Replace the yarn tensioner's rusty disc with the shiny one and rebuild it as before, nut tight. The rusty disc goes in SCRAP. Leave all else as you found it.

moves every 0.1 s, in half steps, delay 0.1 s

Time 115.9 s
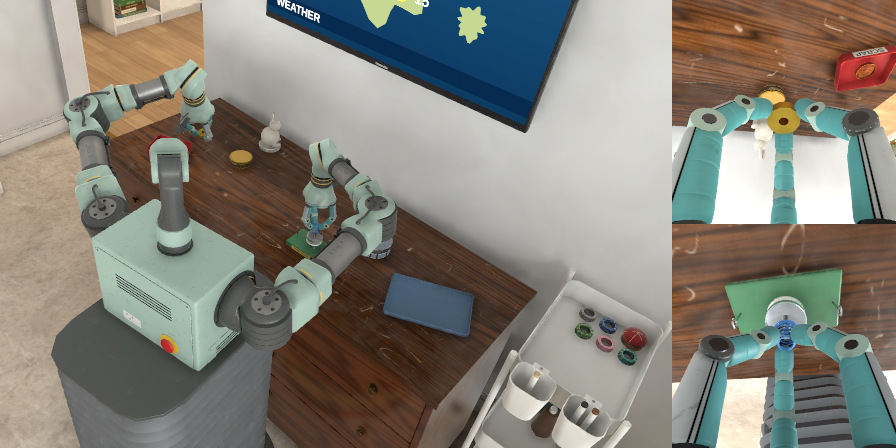C541 R522779573500600500525500403012t500487646i514508646m489507646e552715509 L432748632507593536401511491024t500520647i518490646m483490646e369712578

R499538496
R502526498
hold
R502502498
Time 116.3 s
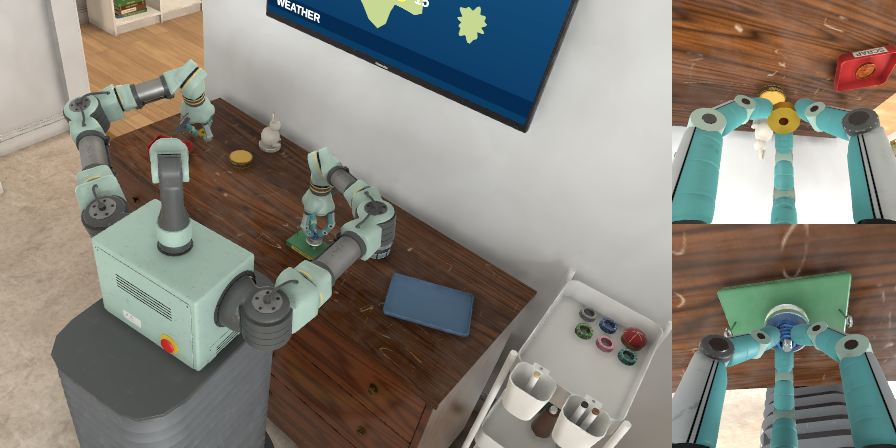C541 R522785573500600500525500403012t500488646i514508646m489507646e552720509 L432748632507593536401511491024t500520647i518490646m483490646e369712578

hold
R499498496
hold
Rt500504498i494497497m505497498
Rt500501500i499500500m501500500
Rt500498500i501501500m499501500 L510498490
R501498496500502500500t500497500i502501500m498501500 L531502477
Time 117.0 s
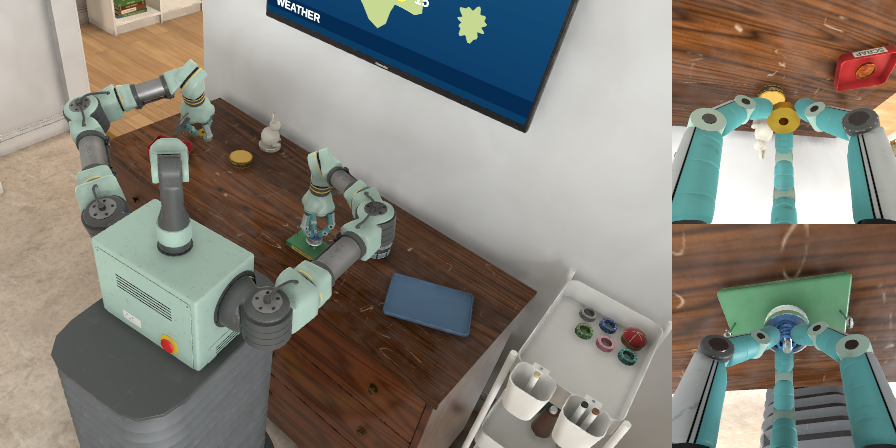C541 R522785573500600500525500403013t500487646i514508646m488507647e552720509 L432748632507593536401511491024t500520647i518490646m483490646e369712578

Rt500496500i503502500m497502500 L558506460500502498500
Rt500492500i507504500m493504500 L584512443497502496500
R502488498t500491500m492504500 L602514432497504492500
R500468498i504502500 L611516424494504491500
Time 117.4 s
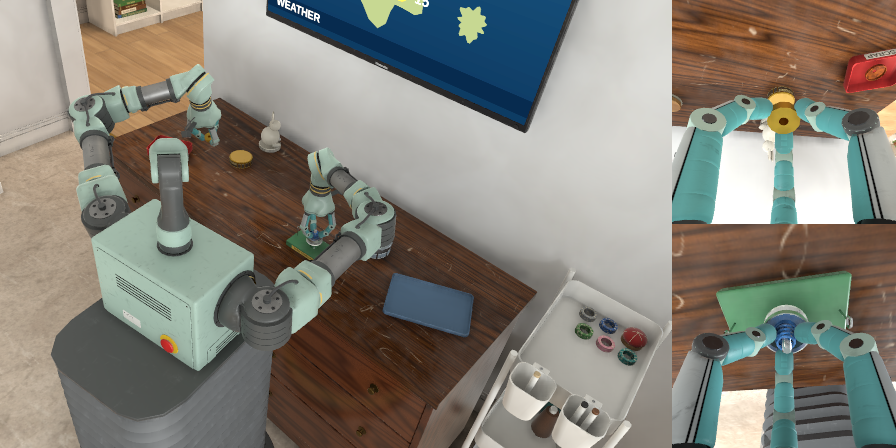C541 R522785573500600500524500403022t500482647i518511647m485509647e553720509 L439750627508593536401511492024t500520647i518490646m483490646e372712580

R501444496502500500500 L613518422494504489500t499489495m511508495
R503424491508500499500 L613516422494504489500
R516422477516500497500 L613518422494506489500
R535428454527500493500e568474434 L615516422494506491500
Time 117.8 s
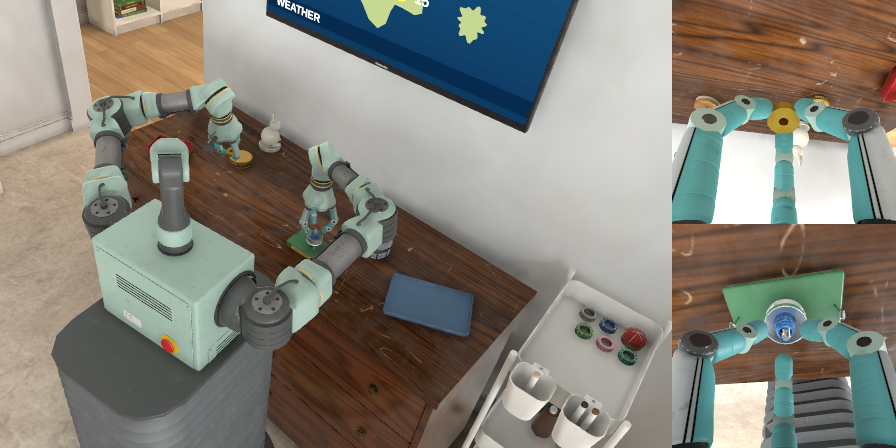C541 R523779573501600501524501403034t500475646i522513647m479512647e553716508 L458753616513594533402516493024t500519647i517490646m482490647e383714583

R553446430537500490500 L615518422494506491500
R567462414542500487500 L617518421494504491500
R575476404538500485500 L617518421494504491500
R578482400528500485500 L615518422495504493500
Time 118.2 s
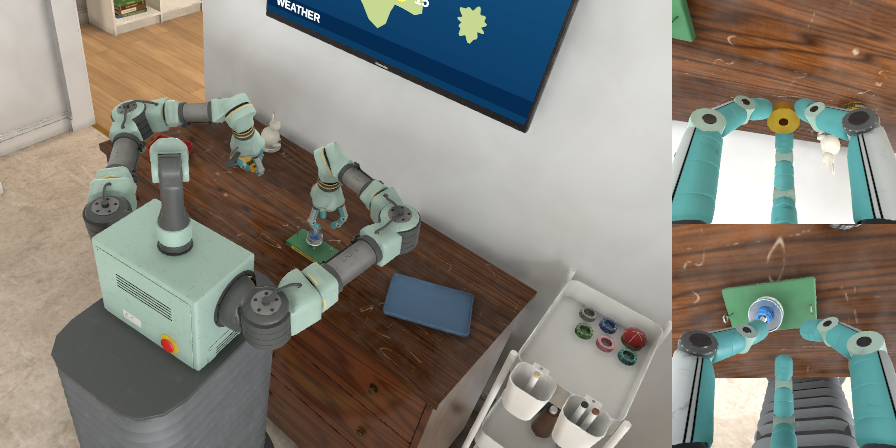C541 R530769565505598519524517404034t500475646i522513647m478512647e566712495 L476756603519594529402521496024t500519647i517490646m482490647e397717586

R582484397514500487500 L613518422495506493500
R584484397504500489500 L613518424495506493500
R586482396494500489500 L611518424489506498500
R584482397490502490500 L611516426481504507500
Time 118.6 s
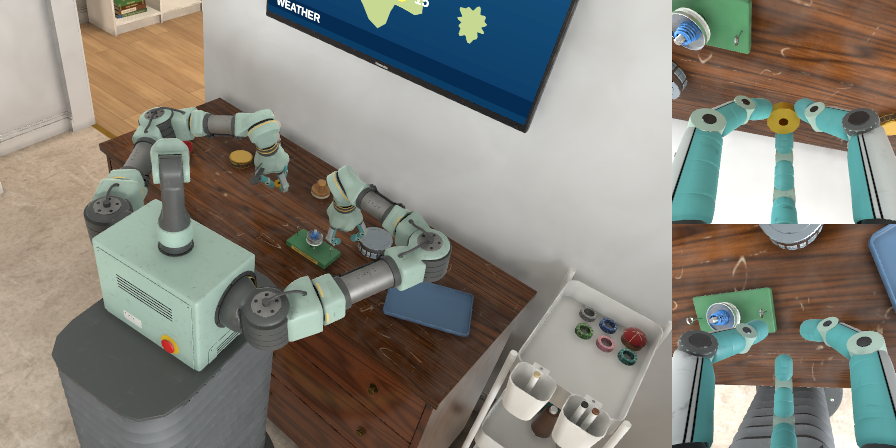C541 R543766549513594531526527407034t500475646i522513647m478512647e578711475 L495760591523594526403525497024t500519647i517490646m482490647e414720586

R582482399490502490500 L608516431473502521500t499489495i490507496m513507494
R581484403492502491500 L603518436469502530500
R571486415495500495500 L588530445471502531500
R557488431495500497500 L569552454475502531500
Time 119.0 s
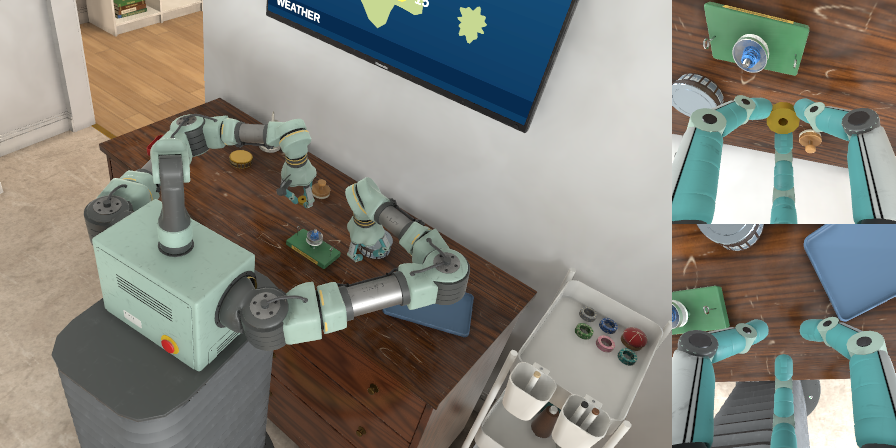C541 R557764533518595527526522406034t500475646i522513647m478512647e584709458 L513763580516598513401516496024t500519646i518490646m482489647e436720581

R535490454 L545568468482502523500
R516492475 L524572484
L507556495495500505500
hold
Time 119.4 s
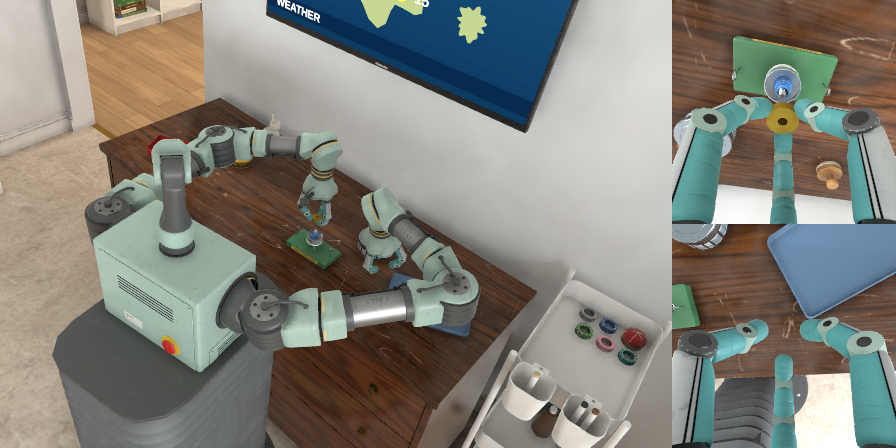C541 R565763523519595525527520406034t500475646i522513647m478512647e586709447 L523773573501600501400501496024t500519646i518490646m483489647e452722574

L496510501500500500500
hold
hold
hold
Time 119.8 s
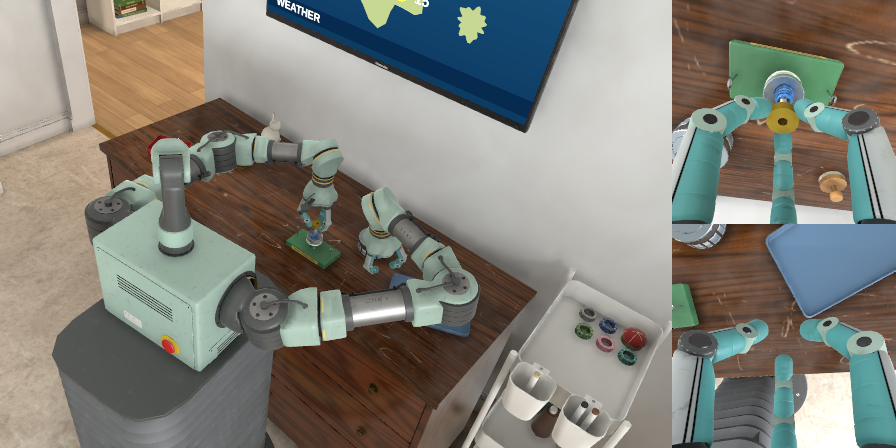C541 R565762523519595525527519406034t500475646i522513647m478512647e586709446 L523777573500600500400500496024t500519646i518490646m483489647e453725574

hold
Lt499490496i489506494m512509494
L494498499
R496498501 L492498501
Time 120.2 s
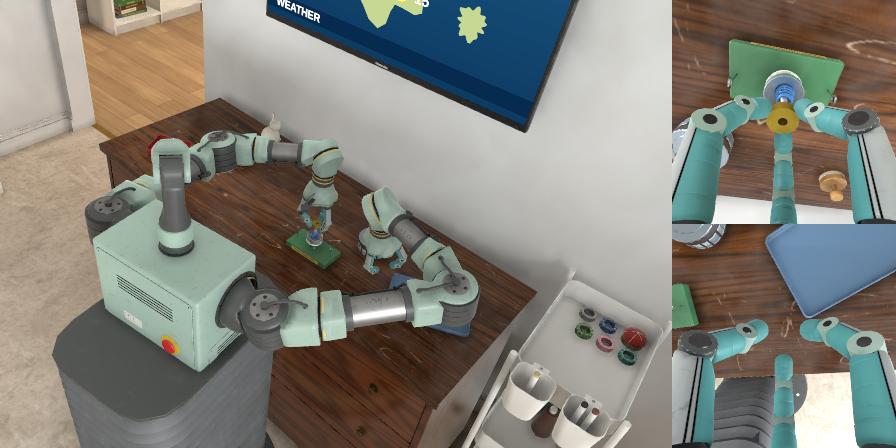C541 R566763523519595525527519406034t500475646i522513647m478512647e586709446 L523777573500600500400500496024t500519646i517489646m482489647e453725574

hold
hold
R496496501
hold
hold
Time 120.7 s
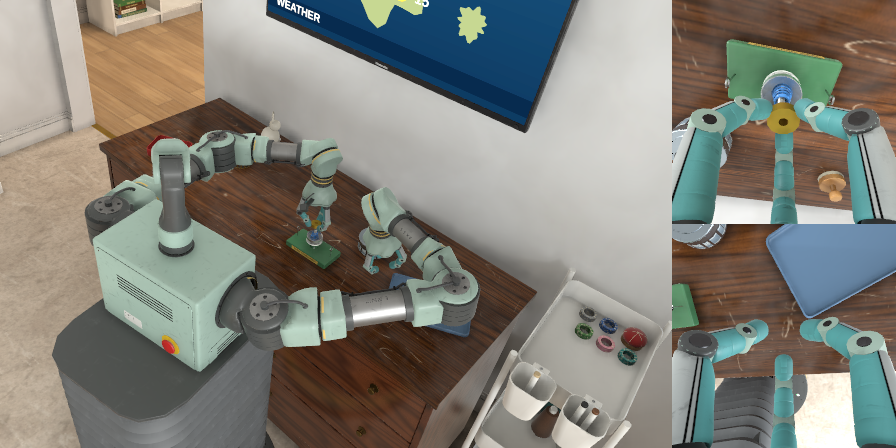C541 R565763524519595525527519406034t500475646i522513647m478512647e586709446 L522777573500600500400500496024t500519647i517489646m482490647e452725574

hold
L497498496
L497500494
L499502492
L499504492
L497506494
L497506496
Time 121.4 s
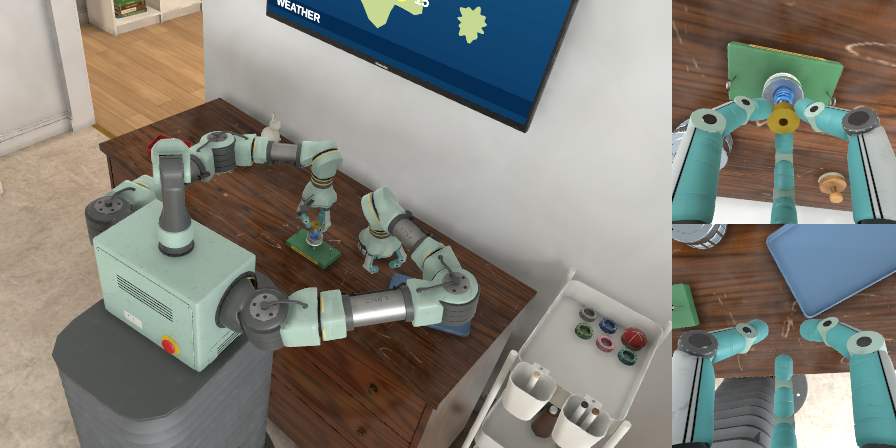C541 R565762524519595525527519406034t500475646i522513647m478512647e586709447 L523778573500600500400500496024t500519647i517489646m482490647e452725574

L496506499
L498506498
L498508498
L498508498t499490496i490507496m513507494
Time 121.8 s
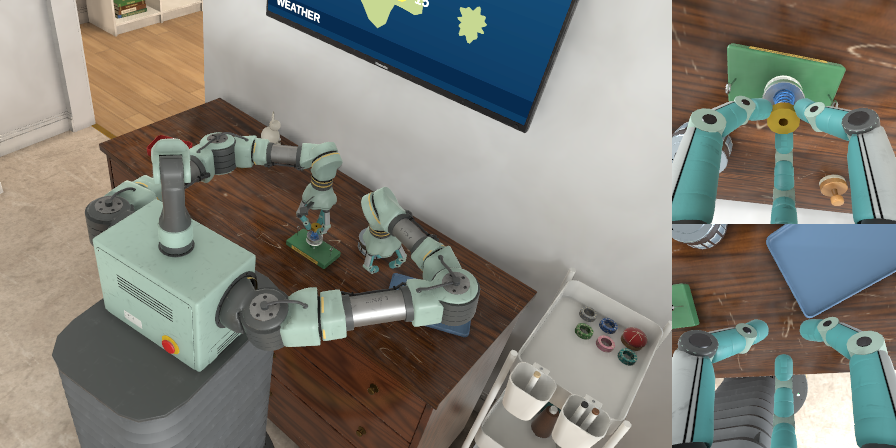C541 R565762524519595525527519406034t500475646i522513647m478512647e586709447 L523779572500600500400500496024t500519647i517489646m482490647e452726574

Lt499489495i490508495m514508493
L498496498t499487494i487509493m516509492
Lt499487494
Lt499487494
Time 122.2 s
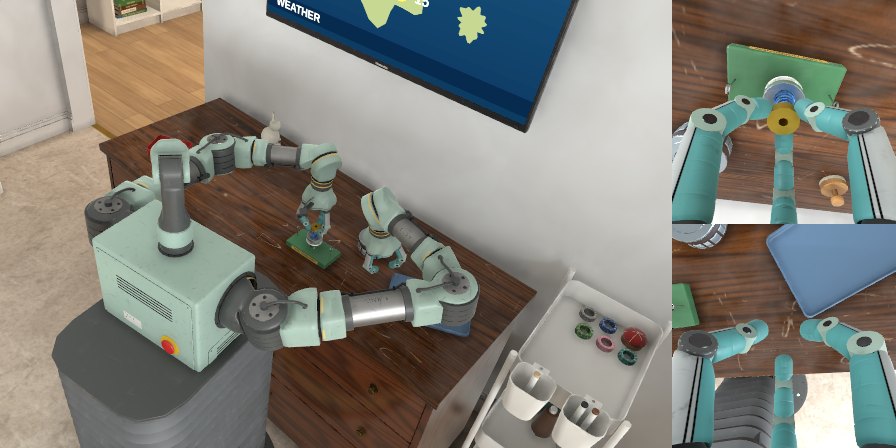C541 R565762523519595525527519406034t500475646i522513647m478512647e586709447 L523780572500600500400500496023t500519646i518490646m483490646e452727574

Lt499487494
hold
L496498499
Lt499490496i490506495m512508494
L496500501t499490496
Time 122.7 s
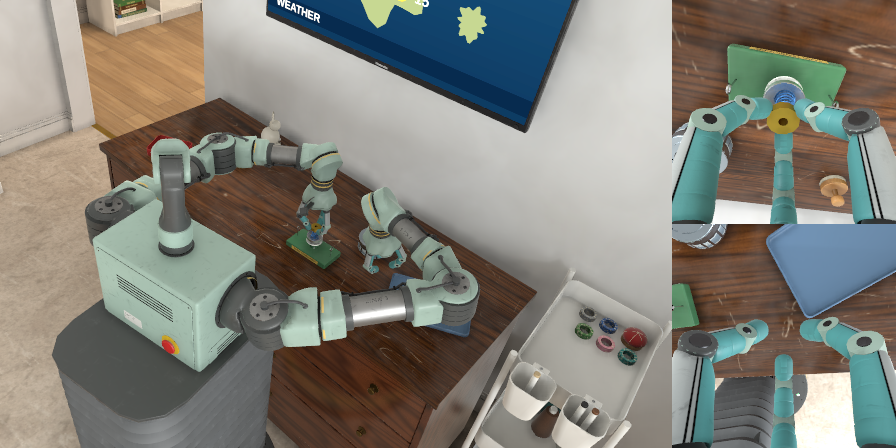C541 R565763524519595525527519406034t500475646i522513647m478512647e586709447 L523779572500600500400500496023t500519646i518490646m483490647e452726574

Lt499490496
Lt499490496
Lt499489496i488507495m513508494
L498502500t499488495i486508494m514509493
L496500501t499487494i485509492m516510492
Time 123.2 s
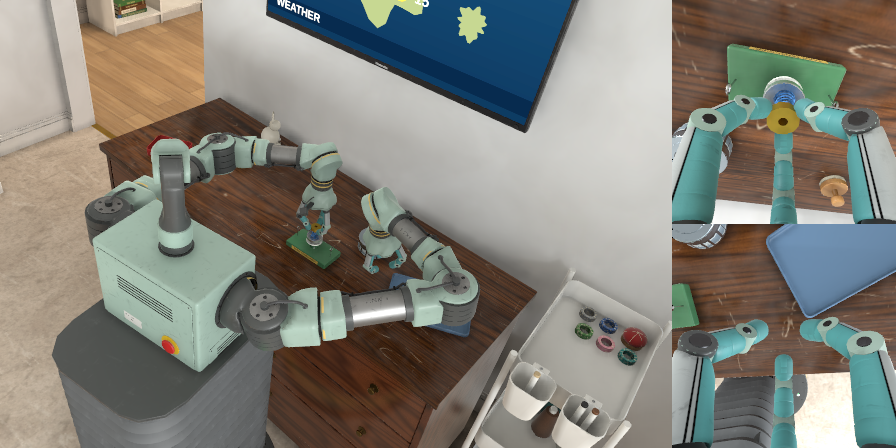C541 R565762523519595525527519406034t500475646i522513647m478512647e586709447 L523780572500600500400500496024t500519647i518490646m483489647e452726574

L498498500t499486493i484509491m516511491
Lt499486493
L498496498t499487494
L497494496t499489495i487508494m514509494
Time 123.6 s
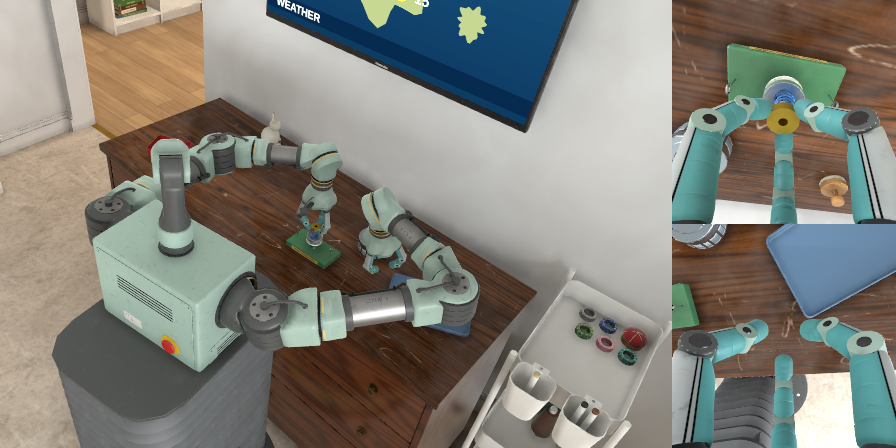C541 R565763524519595525527519406034t500475646i522513647m478512647e586709447 L523780572500600500400500496023t500519646i517490646m483490646e452726574

L495494497t499490496i490506495m512507495
L494492499t499490496m513508494
Lt499491496i490507495
L494496501t499490496
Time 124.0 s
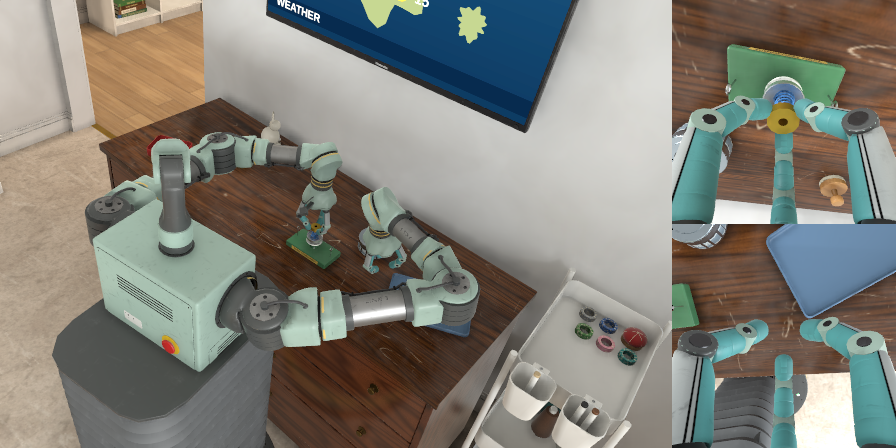C541 R565763524519595525527519406034t500475646i522513647m478512647e586709447 L522779572500600500400500496024t500519647i517489646m482489647e452726574

hold
L496502501
L498502498
L498502498
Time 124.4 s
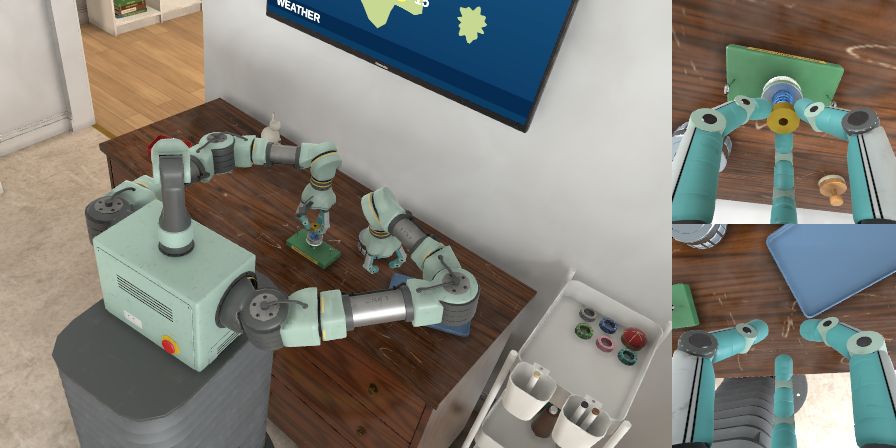C541 R565762524519595525527519406034t500475646i522513647m478512647e586709447 L522779572500600500400500496024t500519647i517490646m482490647e452726574

L498502498
hold
L498502498t499489495i489507495m514508493
L500500498t499488495i487508494m515509492
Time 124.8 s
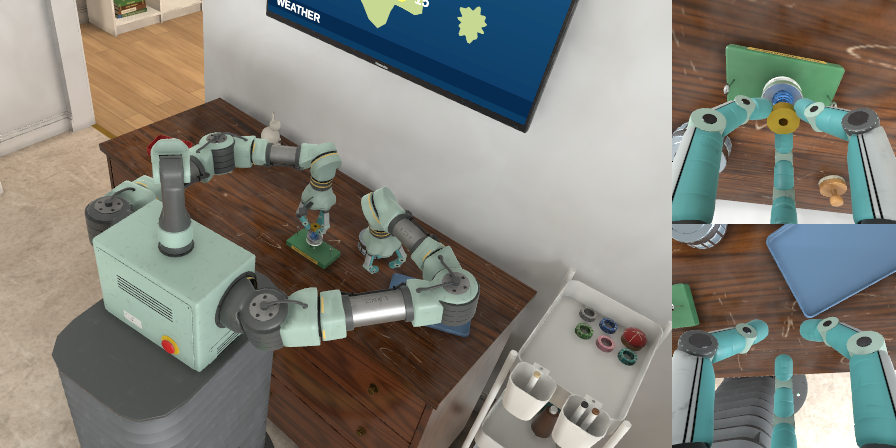C541 R565762524519595525527519406034t500475646i522513647m478512647e586709447 L522780572500600500400500496024t500519647i518490646m482490647e452726574

L500498500t499487494i485509492m516510491
L500498502t499486494i484509492m517510491
L500496500t499486494
L502494500t499488495i487508494m515509493
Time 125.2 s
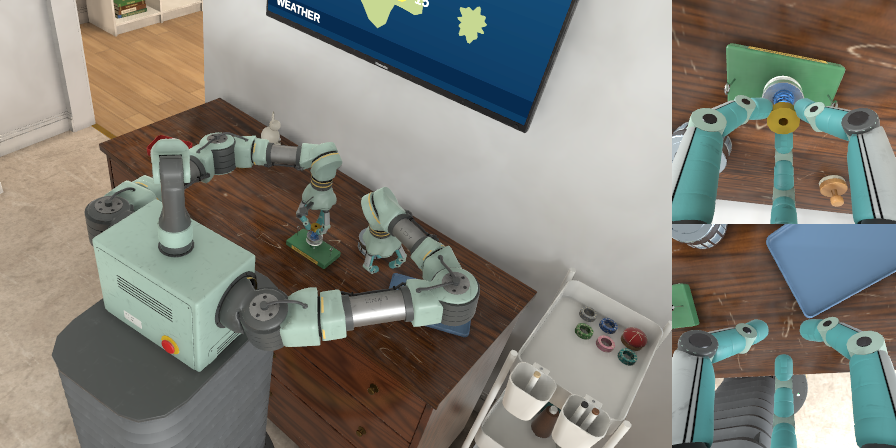C541 R565763524519595525527519406034t500475646i522513647m478512647e586709447 L522780572500600500400500496023t500519647i518490646m483490647e452726574

L502496498t499490495i489507495m512508494
L496498499t499490496i490506495
Lt499490496i489506495
L492502499t499490496
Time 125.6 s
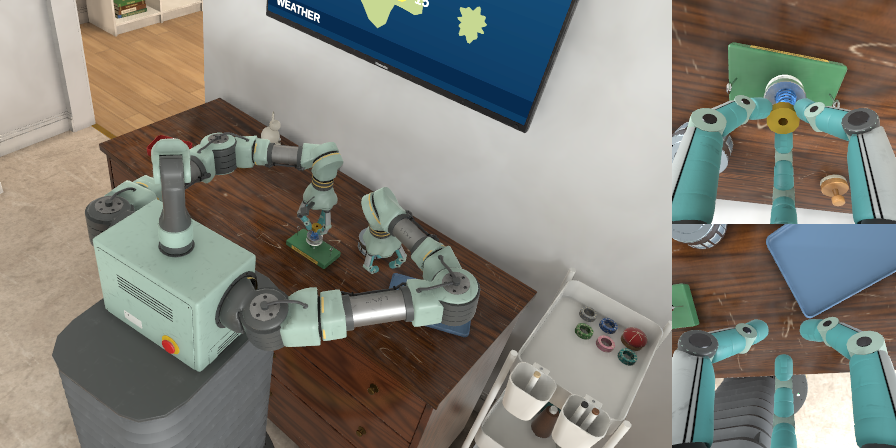C541 R565763524519595525527519406034t500475646i522513647m478512647e586709447 L523779572500600500400500496024t500519647i518490646m483490647e453726574

hold
L496504499
L498502498
hold
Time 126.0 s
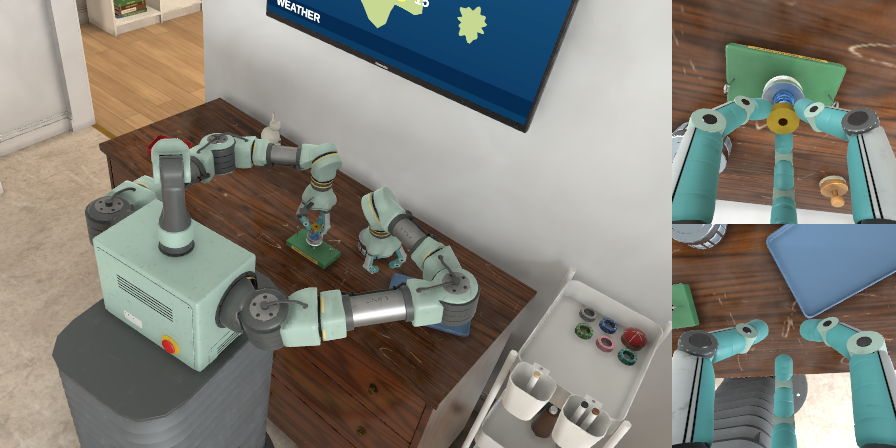C541 R565763524519595525527519406034t500475646i522513647m478512647e586709447 L523780573500600500400500496024t500519647i517489646m482490647e452727574

L498498498
L498500498t499491496i490507495m514508494
Lt499491496m514508493
L498502498t499491496
L498504498t499490495i489508494
Lt499489495i487509493m515509492
L498504498t499487494i485509492m517510491
Lt499487494i484509492
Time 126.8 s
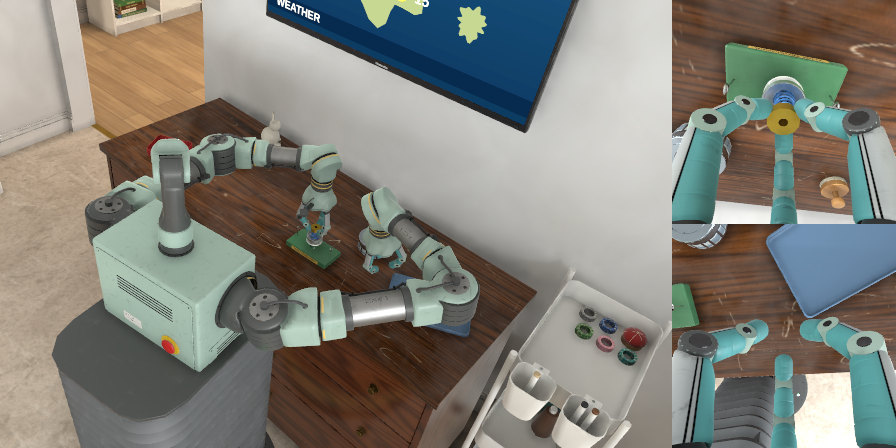C541 R565762524519595525527519406034t500475646i522513647m478512647e586709447 L523781573500600500400500496023t500519646i517490646m482490647e452727574

Lt499487494
L496500499t499487494
hold
L498498498
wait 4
L498498498500544500500
L498498498500590500500t499488495i486509493m516509492
L498498500500630500500
